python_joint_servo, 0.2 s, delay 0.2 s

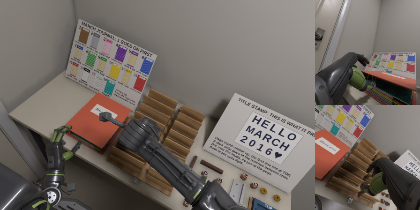R joints 83 62 -90 136 48 -80 79, 408 -197 185, -1 1 -100, 100 -1 -1, 29, tips 15 16 124, 15 77 125, 6 43 74, -10 40 66, -22 39 60. L joints -2 8 -69 88 77 100 -39, 345 50 66, 98 5 -21, -12 -68 -73, 62, tips 15 -9 124, 24 -85 125, 6 -86 125, -10 -41 66, -21 -39 59. Torso joints 461. Base. Camera 62 -296 824, 62 13 -77, 42 -89 19
right.servo_j([1.454, 1.074, -1.563, 2.377, 0.839, -1.393, 1.385])
right.gripper.move(0.029)
right.move_thumb(0.015, 0.016, 0.124)
right.move_index(0.015, 0.077, 0.125)
right.move_middle(0.006, 0.043, 0.074)
right.move_ring(-0.010, 0.040, 0.066)
right.move_little(-0.022, 0.039, 0.060)
left.servo_j([-0.030, 0.148, -1.210, 1.534, 1.341, 1.737, -0.672])
left.gripper.move(0.062)
left.move_thumb(0.015, -0.009, 0.124)
left.move_index(0.024, -0.085, 0.125)
left.move_middle(0.006, -0.086, 0.125)
left.move_ring(-0.010, -0.041, 0.066)
left.move_little(-0.021, -0.039, 0.059)
torso.move(0.461)
base.move(0.000, 0.000, 0.000)

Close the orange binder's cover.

right.servo_j([1.454, 1.074, -1.562, 2.377, 0.841, -1.393, 1.384])
right.gripper.move(0.030)
right.move_index(0.015, 0.078, 0.125)
right.move_middle(0.006, 0.043, 0.073)
right.move_ring(-0.010, 0.040, 0.065)
right.move_little(-0.021, 0.039, 0.060)
left.servo_j([-0.167, 0.215, -1.260, 1.707, 1.217, 1.782, -0.759])
